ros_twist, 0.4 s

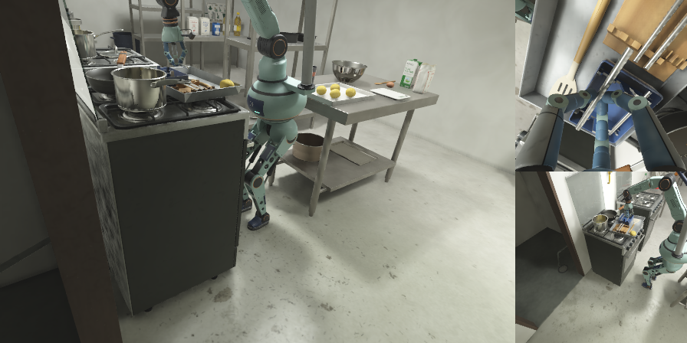R 483 -14 1018, -14 -1 -99, 98 13 -14, 6, tips 0 -16 146, 7 5 145, -5 5 146. Base. Camera 1078 1317 1314, -56 -67 -49, -80 60 10

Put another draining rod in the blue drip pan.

twist: {linear: {x: 0.009, y: -0.075, z: -0.031}, angular: {x: -0.03, y: 0.29, z: 0.00}}
gripper: {position: 0.000}
thumb: {thumb_x: 0.000, thumb_y: 0.000, thumb_z: 0.000}
index: {index_x: 0.000, index_y: 0.000, index_z: 0.000}
middle: {middle_x: 0.000, middle_y: 0.000, middle_z: 0.000}
cmd_vel: {linear: {x: 0.000, y: 0.000}, angular: {z: 0.000}}
